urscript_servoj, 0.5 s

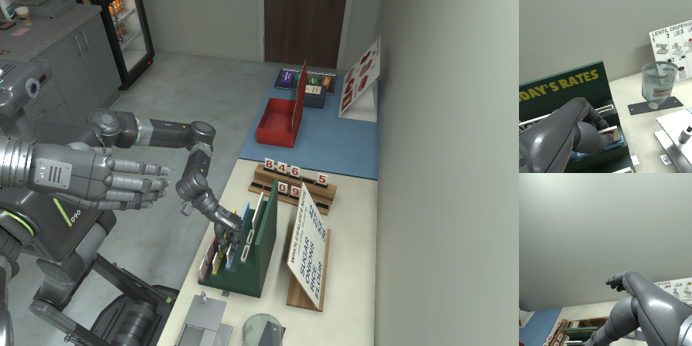R joints 112 38 -35 91 84 -101 87, 410 -154 730, 20 78 -60, 97 -23 3, 96, tips 15 -12 123, 21 106 124, 4 106 125, -13 107 122, -28 104 102. L joints 54 41 -66 124 29 -76 89, 449 69 190, 11 -38 -92, -99 -13 -6, 0, tips 15 -39 125, 16 -54 126, 7 -44 64, -10 -41 58, -21 -41 53. Torso joints 381. Base. Camera 710 -496 1106, -20 69 -70, 96 27 -1
servoj([1.9602, 0.6638, -0.6081, 1.5837, 1.4639, -1.7579, 1.5232]) # right
rq_move(0) # right
set_thumb([0.015, -0.012, 0.123]) # right
set_index([0.021, 0.106, 0.124]) # right
set_middle([0.004, 0.106, 0.125]) # right
set_ring([-0.013, 0.107, 0.122]) # right
set_little([-0.028, 0.104, 0.102]) # right
servoj([0.9361, 0.7142, -1.1464, 2.1613, 0.5031, -1.3329, 1.5501]) # left
rq_move(255) # left
set_thumb([0.015, -0.039, 0.125]) # left
set_index([0.016, -0.054, 0.126]) # left
set_middle([0.007, -0.044, 0.064]) # left
set_ring([-0.010, -0.041, 0.058]) # left
set_little([-0.021, -0.041, 0.053]) # left
set_torso([0.381])
set_base([0.000, 0.000, 0.0000])

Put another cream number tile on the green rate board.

servoj([0.9227, 0.7140, -1.1508, 2.1525, 0.4882, -1.3194, 1.5497]) # left
set_thumb([0.016, -0.049, 0.122]) # left
set_index([0.018, -0.045, 0.123]) # left
set_ring([-0.010, -0.041, 0.057]) # left
set_base([0.000, 0.000, 0.0001])
